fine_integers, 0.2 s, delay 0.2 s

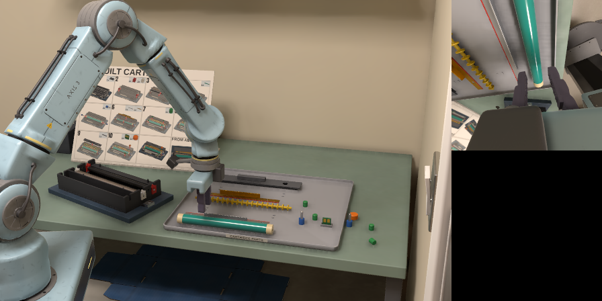R 443 305 845, 0 0 -100, -32 -95 0, 32. Base. Camera 447 -1078 1529, 3 93 -37, 100 -4 -2
44255,30524,84506,30998,-5058,-20,3202,0,0,0

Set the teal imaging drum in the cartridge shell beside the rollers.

48672,28990,81959,31024,-4921,-19,3202,-1,6,1
